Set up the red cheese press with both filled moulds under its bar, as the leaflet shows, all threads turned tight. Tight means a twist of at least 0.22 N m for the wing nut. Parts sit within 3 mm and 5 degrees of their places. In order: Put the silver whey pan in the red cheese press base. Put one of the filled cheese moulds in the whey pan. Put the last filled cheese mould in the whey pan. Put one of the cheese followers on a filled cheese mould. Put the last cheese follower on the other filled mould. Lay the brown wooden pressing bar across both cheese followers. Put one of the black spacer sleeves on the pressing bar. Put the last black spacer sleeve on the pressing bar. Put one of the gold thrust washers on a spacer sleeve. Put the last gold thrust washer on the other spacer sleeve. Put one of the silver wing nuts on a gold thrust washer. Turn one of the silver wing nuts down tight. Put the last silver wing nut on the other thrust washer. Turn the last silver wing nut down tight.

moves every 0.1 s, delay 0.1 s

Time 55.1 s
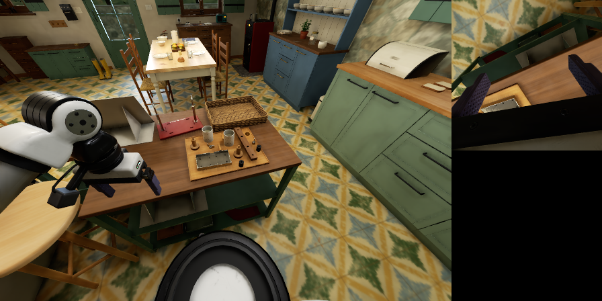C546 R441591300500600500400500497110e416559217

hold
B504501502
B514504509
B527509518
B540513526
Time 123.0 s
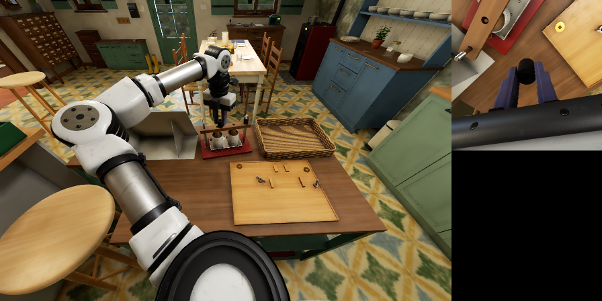C546 R492593380501600500589499455023e436546309

R457492541500492501500
R466496533
R477499523
R489500512501500501500
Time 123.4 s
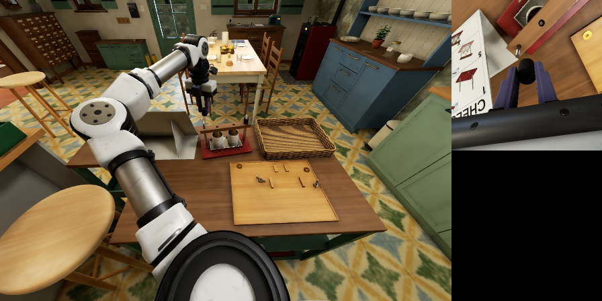C546 R476590396501600500593499464023e440547313

hold
hold
R500500500
R500502500
R500510499
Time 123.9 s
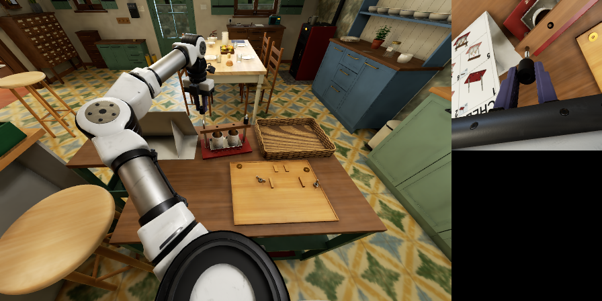C546 R474590398500600500593500464023e441547314

R500518499
R500520499
R500517500
R500515500
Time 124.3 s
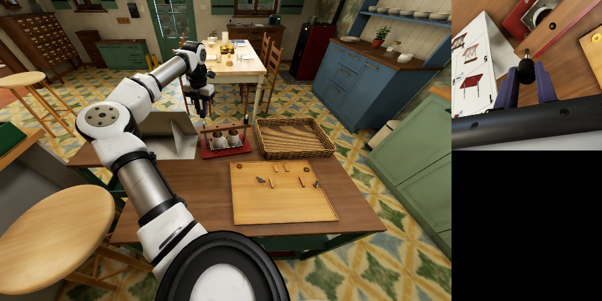C546 R474595397500600500593500464023e440550314

R500515500
R500521500
R500527500
R500527500
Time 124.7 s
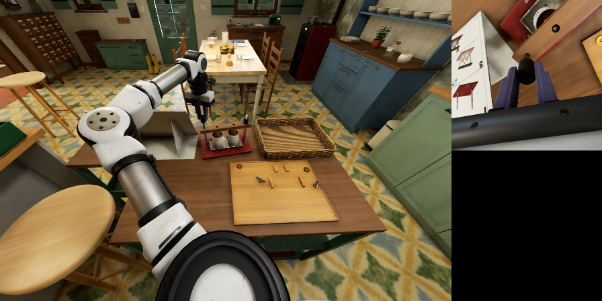C546 R474602397500600500593500464023e439553314

R500520500
R500511500
hold
hold
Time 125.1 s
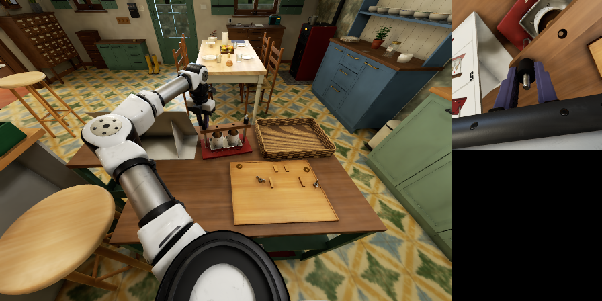C546 R474611397500600500593500464023e437557314

R500500500500500500512
hold
hold
hold
hold
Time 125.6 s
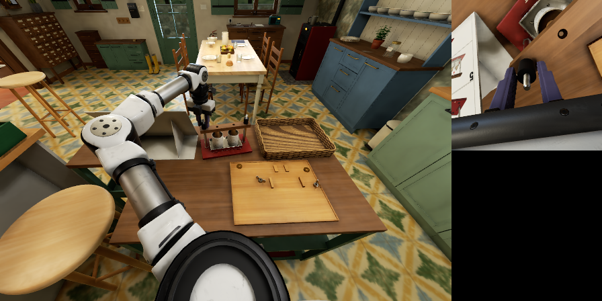C546 R474611397500600501593500464035e437557314

hold
R500498500
R500488500
R502475499
R508462494500498500500
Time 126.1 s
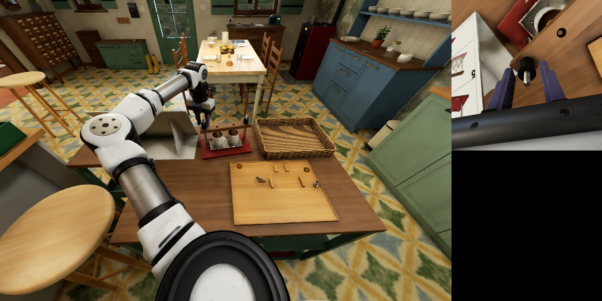C546 R474608397500600501593500464035e437556314

R515459489500496500500
R528475480500494500500
R538499472500493500503
R544522469500491500500
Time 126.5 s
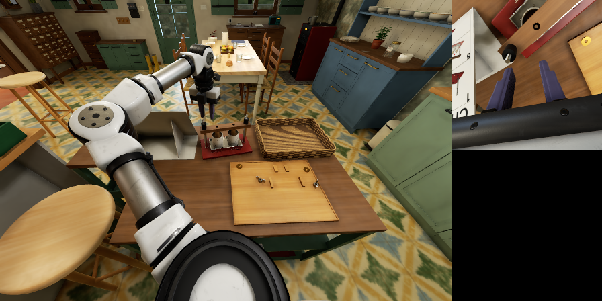C546 R483596391500600501595500470035e439548313

R543535469499490500500
R541544470499490500500
R539547472500490499500
R537550474500490499500
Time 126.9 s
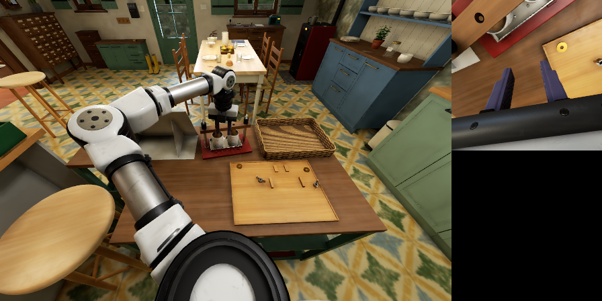C546 R499610378499600500599501484038e438550312

R534552475500491499500
R531553478499492500500
R526551481499494500500
R518542487500497500500
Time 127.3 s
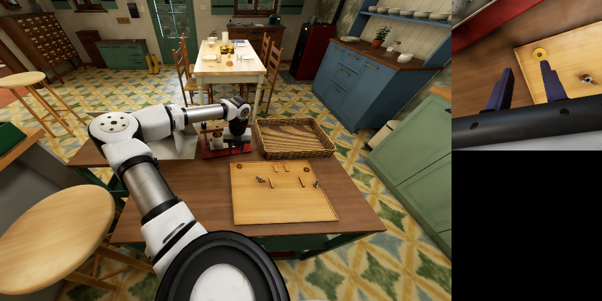C546 R513632369499600500600501496038e439556316

R510530492
R504515497
hold
R500500500
